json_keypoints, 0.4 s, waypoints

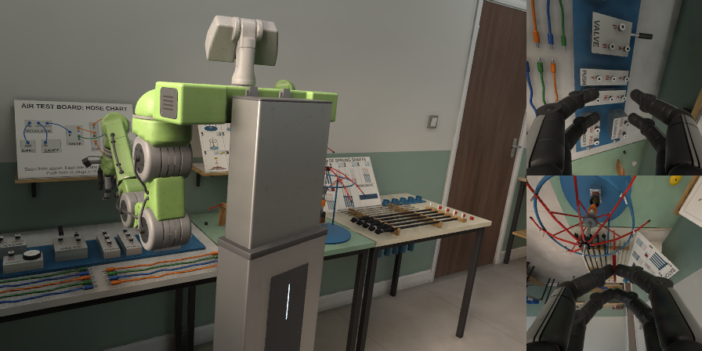R 362 -708 422, -14 -60 -79, 98 -21 -2, 0, tips 18 -6 146, 18 8 146, -18 4 145, -18 -6 145. L 555 113 245, 37 -7 -93, 91 -16 37, 40, tips 18 28 147, 18 -28 146, -18 -28 147, -18 28 146. Base. Camera -749 704 639, 68 -70 -22, -70 -71 7
{"right": {"points": [379.2, -636.1, 516.1, 352.2, -705.7, 421.7, 371.8, -710.0, 421.4], "thumb": [18.5, -6.1, 145.8], "index": [18.4, 8.1, 145.6], "middle": [-18.4, 4.5, 145.5], "ring": [-18.4, -5.8, 145.4]}, "left": {"points": [510.7, 121.4, 356.7, 582.3, 108.5, 256.7, 527.6, 118.3, 234.2], "thumb": [18.2, 28.1, 146.6], "index": [18.4, -27.8, 146.3], "middle": [-18.4, -27.7, 146.6], "ring": [-18.4, 27.8, 146.3]}, "base": [0.0, 0.0, 0.000]}

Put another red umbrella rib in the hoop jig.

{"right": {"points": [311.3, -732.3, 538.1, 289.0, -783.7, 431.6, 308.5, -788.2, 431.5], "thumb": [18.4, 8.2, 137.9], "index": [18.4, -12.5, 134.7], "middle": [-18.4, -15.8, 133.7], "ring": [-18.4, 14.4, 134.1]}, "left": {"points": [510.4, 122.2, 356.2, 582.1, 109.1, 256.3, 527.5, 119.3, 233.8], "thumb": [18.2, 27.9, 146.5], "index": [18.4, -27.9, 146.3], "middle": [-18.4, -27.9, 146.6], "ring": [-18.4, 27.9, 146.2]}, "base": [0.0, 0.4, 0.000]}
